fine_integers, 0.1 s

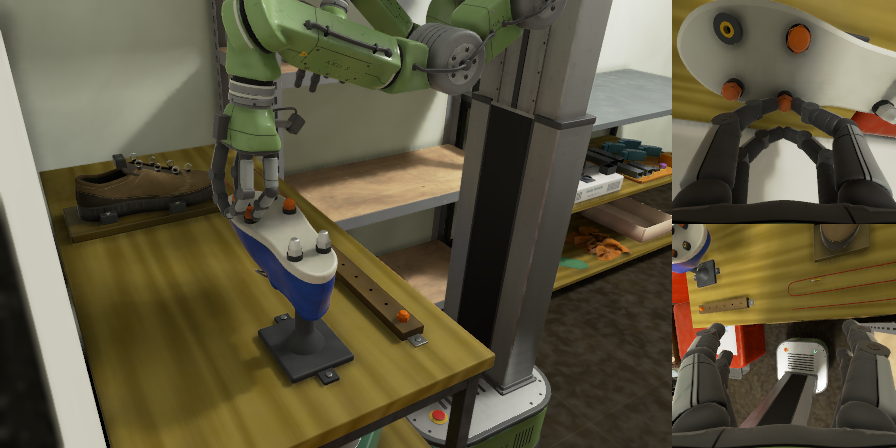R 344 -163 268, 37 32 -87, 0 -94 -34, 126, tips 18 -74 147, 18 74 147, -18 74 147, -18 -74 147. L 658 208 193, 17 3 -98, -19 98 0, 11, tips 19 14 146, 18 -13 146, -18 -5 142, -18 5 143. Base. Camera 872 878 538, -43 -77 -47, -88 47 2
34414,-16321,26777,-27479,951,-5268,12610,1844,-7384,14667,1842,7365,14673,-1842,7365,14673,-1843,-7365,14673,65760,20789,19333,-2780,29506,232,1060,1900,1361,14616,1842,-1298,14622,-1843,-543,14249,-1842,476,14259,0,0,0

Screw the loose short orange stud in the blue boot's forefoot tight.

34428,-16363,26769,-27486,950,-5275,12610,1845,-7381,14668,1842,7362,14674,-1842,7362,14674,-1842,-7362,14674,65758,20011,19442,4257,29309,-297,0,1872,-817,13527,1842,1800,12826,-1842,1493,13067,-1842,-1611,13047,5,-4,-1
